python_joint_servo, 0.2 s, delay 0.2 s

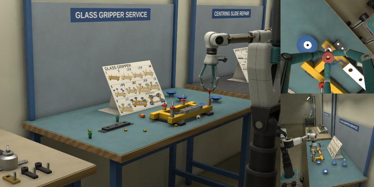R joints 109 68 -107 122 95 -87 -51, 490 -329 143, 0 0 -100, -25 97 0, 25, tips 0 -17 199, 17 10 199, -17 10 199. Torso joints 381. Base. Camera -729 1733 618, 63 -75 -21, -76 -65 2
arm.servo_j([1.906, 1.182, -1.861, 2.129, 1.663, -1.515, -0.897])
arm.gripper.move(0.025)
arm.move_thumb(0.000, -0.017, 0.199)
arm.move_index(0.017, 0.010, 0.199)
arm.move_middle(-0.017, 0.010, 0.199)
torso.move(0.381)
base.move(0.000, 0.000, 0.000)

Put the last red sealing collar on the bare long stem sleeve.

arm.servo_j([1.845, 1.182, -1.887, 2.134, 1.600, -1.456, -0.889])
arm.gripper.move(0.010)
arm.move_thumb(0.000, -0.011, 0.197)
arm.move_index(0.010, 0.006, 0.197)
arm.move_middle(-0.009, 0.005, 0.197)
